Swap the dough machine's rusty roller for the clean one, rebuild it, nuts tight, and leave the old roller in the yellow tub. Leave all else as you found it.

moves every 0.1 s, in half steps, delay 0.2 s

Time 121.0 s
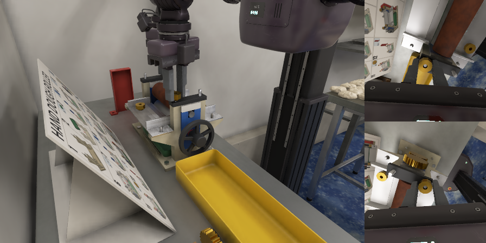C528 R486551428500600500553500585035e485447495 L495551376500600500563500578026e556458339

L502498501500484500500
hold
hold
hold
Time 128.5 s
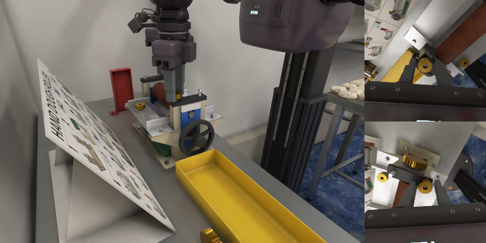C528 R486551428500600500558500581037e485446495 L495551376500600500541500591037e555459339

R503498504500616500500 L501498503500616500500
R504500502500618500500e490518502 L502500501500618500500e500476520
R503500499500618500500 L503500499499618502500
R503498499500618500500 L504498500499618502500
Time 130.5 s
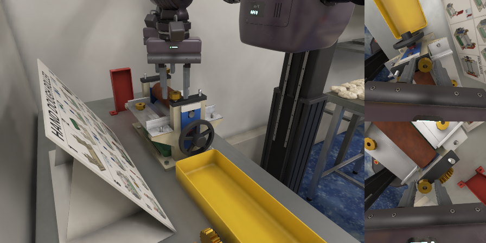C528 R486551428500600500405500531037e479458498 L495551376500600500401500511037e557446348

R502498501500558500500 L502498501500556500500
R502500501500530500500 L502498501500528500500
R503500499500510500500
hold
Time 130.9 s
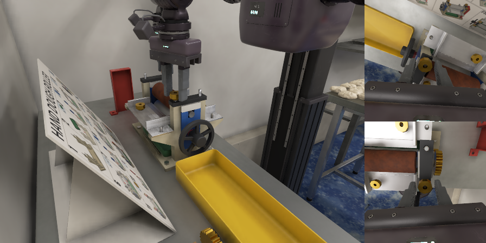C528 R486551428500600500445500583034e478460499 L495551376500600500429500570034e557441352

hold
R502498501500498500492 L504500500500498500492
hold
L504500500500500500500
hold
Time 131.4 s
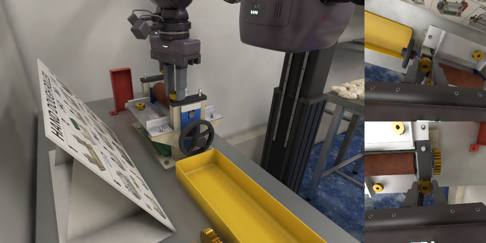C528 R486551428500600500448500586026e478461499 L495551376500600500431500573026e557441353

hold
R502498501500452500500 L502500501500452500500
R502498501500402500500e506486492 L502498501500404500500
R502498501500384500500 L503498499500388500500
R502498501500382500500e508482493 L503498499500388500500
R502498501499382502500 L502498501500388500500
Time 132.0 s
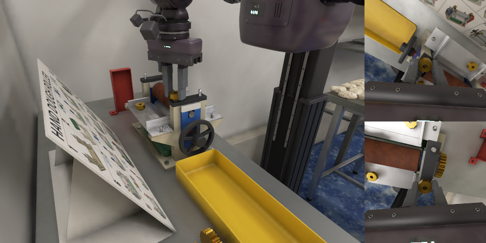C528 R486551428500600500421500562026e478459498 L495551376500600500410500544026e557444350

R502498501499384502500e508482493 L502498501500388500500
R502498501500384500500 L504498502500388500500
R502498501500382500500e509482491 L504500500500388500500
R502498501500382500500 L504500500500386500500
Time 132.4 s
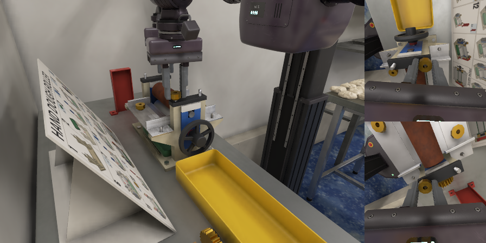C528 R486551428500600500402500478026e480455498 L495551376500600500408500462026e556450345

R502498501500384500500e511480492 L502500501500386500500
R502498501500384500500 L502500501500388500500
R502498501500382500500e511480492 L502500501500388500500
R502498501500382500500 L503500499500388500500e496508498
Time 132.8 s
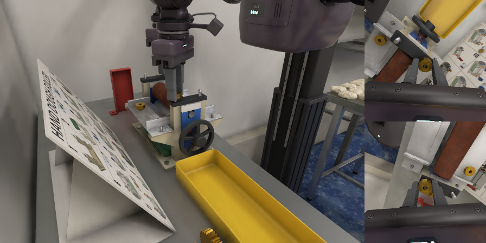C528 R486551428500600500455500410026e482451497 L495551376500600500468500405026e556456341

R502498501500384500500 L504498500500388500500e499500502
R502498501498382499500e501498498 L504498500500386500500e496502503
R502498501500382500500 L503498499500386500500e496500503
R502498501500384500500e499502497 L502498501500388500500
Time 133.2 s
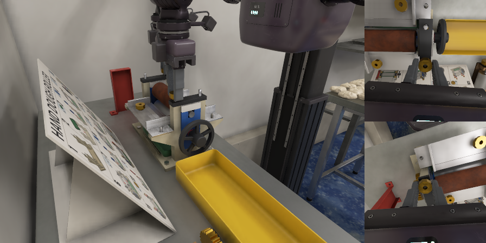C528 R486551428500600500542500409026e485447495 L495551376500600500551500414026e556458340

R502498501498384499500e495508502 L503498499500388500500e496500503
R502498501500384500500 L503498499500388500500e496498505
R502498501500382500500e497502496 L503498499498388499500e496496505
R502498501500382500500 L503498499500386500500e495504502
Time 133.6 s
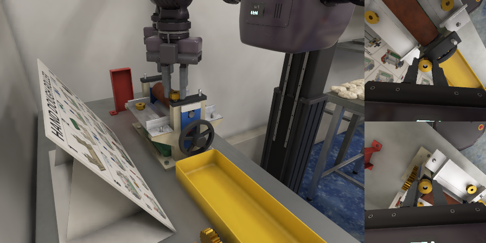C528 R486551428500600500597500475026e485447495 L495551376500600500598500482026e556459339

R502498501500384500500e501498498 L504500500500386500500e496498505
R502498501500384500500e496506500 L504500500500388500500
R502498501500382500500 L504500500500388500500e496502505
R502498501500382500500 L503500499500388500500e496500505
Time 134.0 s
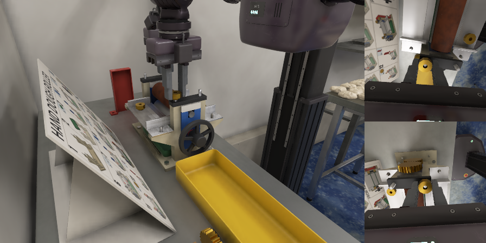C528 R486551428500600500580500560026e485446495 L495551376500600500578500563026e556458339

R502498501500392500500 L503498499500396500500
R502494501500432500500 L502494501500434500500e496504500
R502490501500476500500 L502490501
R502490501 L504490502
